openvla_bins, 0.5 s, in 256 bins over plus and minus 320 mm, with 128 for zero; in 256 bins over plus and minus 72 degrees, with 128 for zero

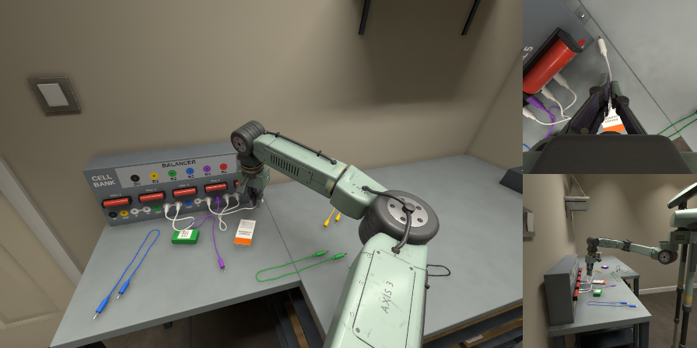R -14 92 712, 7 75 66, 91 23 -36, 2. Base. Camera 519, 0 -85 -53

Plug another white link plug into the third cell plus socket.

134 132 127 123 163 154 0 128 128 128
